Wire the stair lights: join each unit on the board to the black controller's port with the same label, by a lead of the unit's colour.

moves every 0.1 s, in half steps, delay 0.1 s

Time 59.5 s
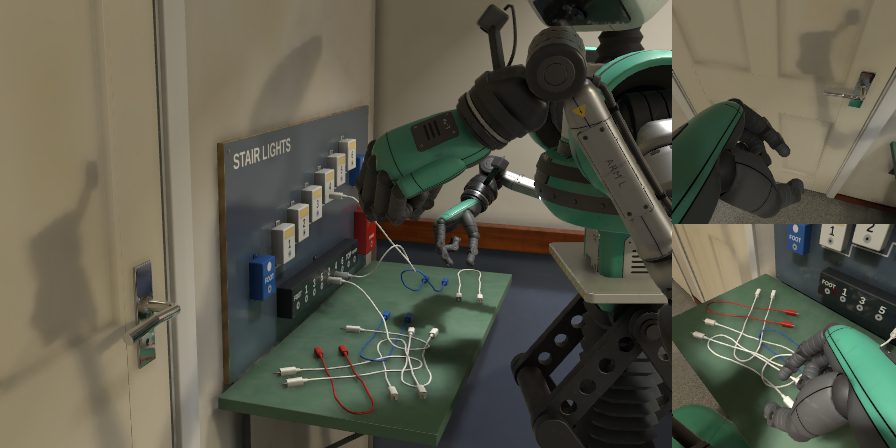C514 R562610629510581442401501485014t515526624i515568626m506543574r490541566l478539559e649586618 L513545445489581558598500520014t515474624i515433625m506457574r490459566l479461560e593573431

R482498498500502500500e494500516
R476498498e494498522
R470498495500502498500e490498525
R465496493e485498529
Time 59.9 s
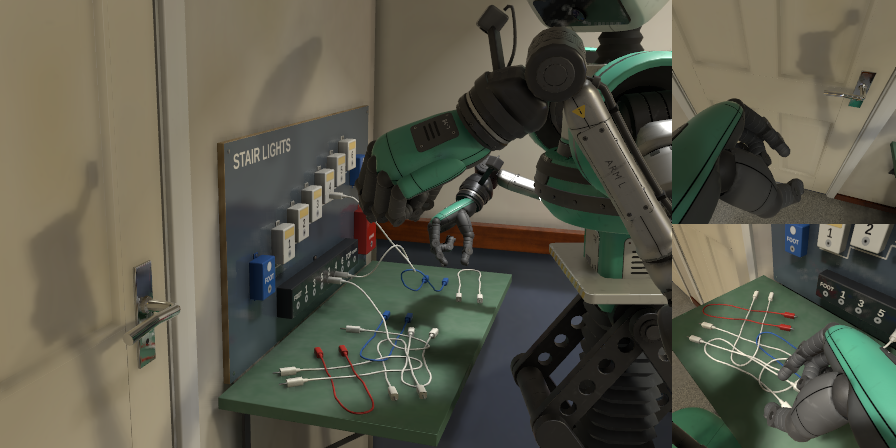C514 R558610629509581442401501486014t515526624i515568626m506543574r490541566l478539559e647586623 L513545445489581558598500520014t515474624i515433625m506457574r490459566l479461560e593573431

R457496492500502498500e483498535
R453496489500504498500e480496540
R449496485e478492544
R446496481500504500500e474490546
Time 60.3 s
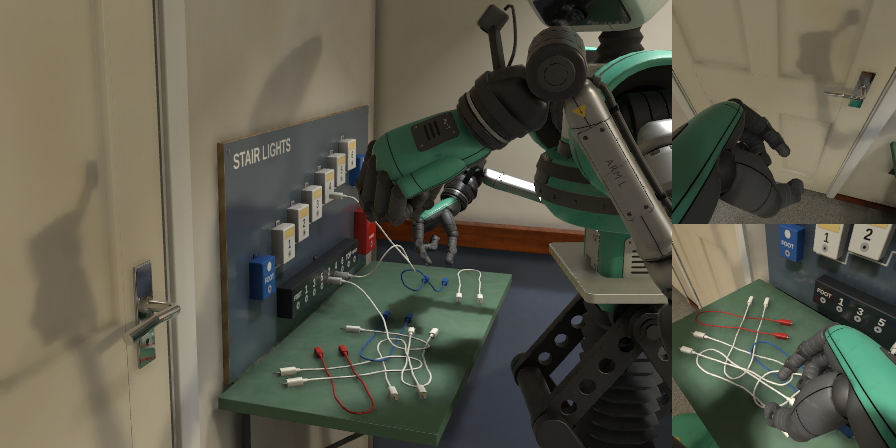C514 R549609627510581442401503487014t515526624i515568626m506543574r490541566l478539559e643585631 L513545445489581558598500520014t515474624i515433625m506457574r490459566l479461560e593574431

R442494478502506498500e469488549
R442496476502506496500e467484553
R442498474502506498500e462478557
R442500474502506498500e462472559
